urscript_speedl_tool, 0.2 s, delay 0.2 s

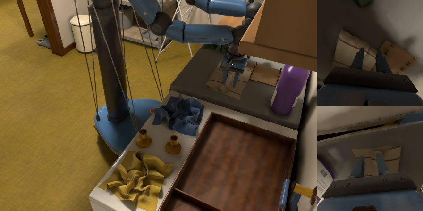R 312 698 926, 0 100 0, -89 0 45, 36. L 428 694 1147, 0 100 0, 99 0 -16, 36. Base. Camera 1610, 0 67 74, 100 0 0

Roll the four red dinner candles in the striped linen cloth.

speedl(in_tool([0.003, -0.035, -0.013, 0.00, 0.00, 0.00]), a=5) # right
rq_move(158) # right
speedl(in_tool([-0.022, 0.023, -0.018, 0.00, 0.00, -0.70]), a=5) # left
rq_move(158) # left
set_base([0.000, 0.000, 0.00])
